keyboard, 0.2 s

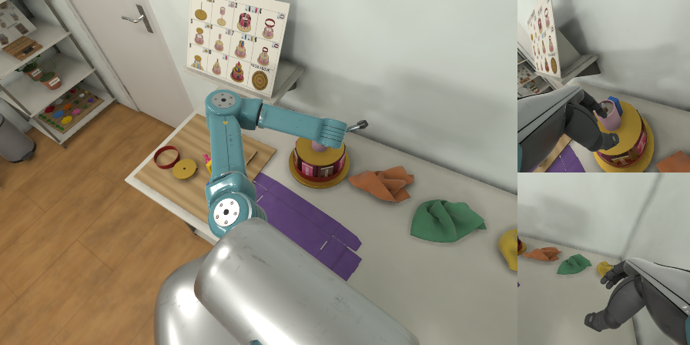R 426 697 23, -26 90 34, 78 0 62, 63, tips 15 8 124, 21 85 125, 4 86 125. L 146 763 625, 31 94 14, 42 -1 -91, 22, tips 15 -21 124, 15 -72 126, 7 -44 74. Base. Camera 990, -10 83 56, 99 12 0

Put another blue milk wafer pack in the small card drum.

L> x1 B 5 1 3.5
